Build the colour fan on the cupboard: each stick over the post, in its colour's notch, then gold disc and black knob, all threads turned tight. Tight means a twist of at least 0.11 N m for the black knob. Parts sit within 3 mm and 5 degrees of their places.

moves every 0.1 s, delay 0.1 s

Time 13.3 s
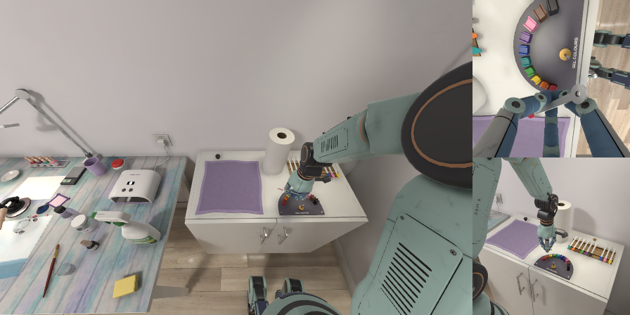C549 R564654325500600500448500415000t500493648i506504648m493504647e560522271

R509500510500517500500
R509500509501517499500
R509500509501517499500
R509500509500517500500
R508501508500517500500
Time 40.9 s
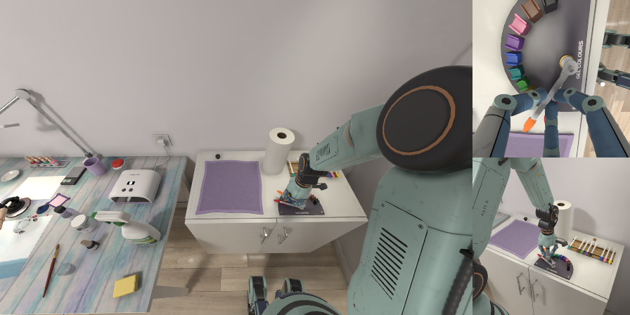C549 R565666323500600500449500414009t500485647i510506647m491506646e561527279

R500509500m500498499
R500505500
hold
hold
Rt500502499m501499500
Rt500501500i500499500
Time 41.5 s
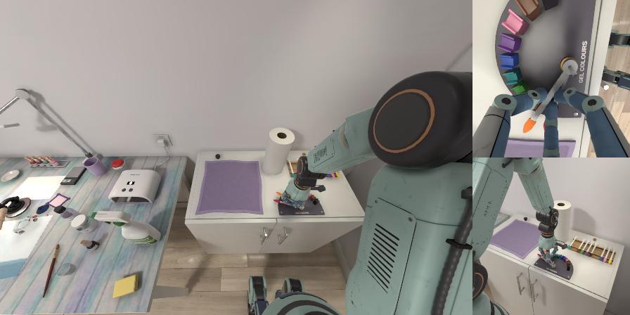C549 R565669323500600500449500414009t500485647i510506647m490506646e561529282

Rt500499500i501501500m499500500
Rt500497500i503502500m497501500
hold
Ri502501500
R500499500t500501500i502501500m498501500
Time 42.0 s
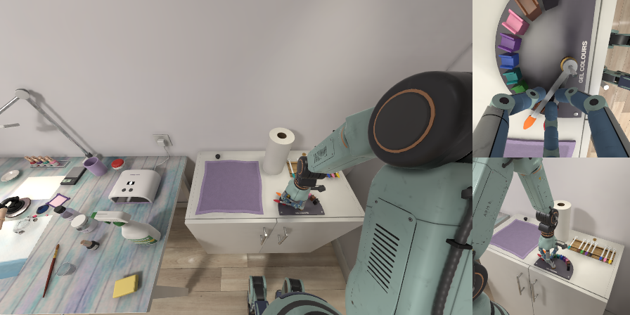C549 R565669323500600500449500414014t500482647i512508647m489506646e561529282

R500491500i501500500m498501500
R502483501500502500500
R512478509500515500500m499501500
R524479518500531500500
R531488523500542500500
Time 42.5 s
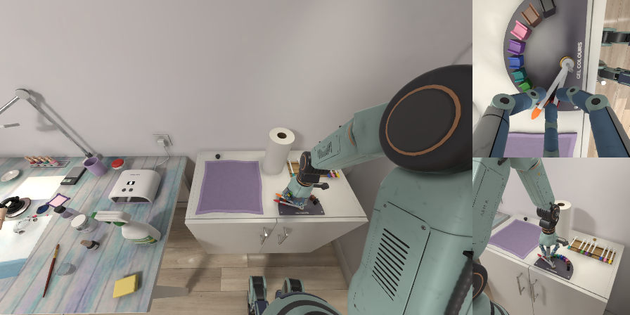C549 R567663325500600500441500419016t500483647i514508647m486508646e562526278

R533497524500548500500
R533500524500551500500
R531501522500552500500
R528501521500552500500
R527501520501552500500
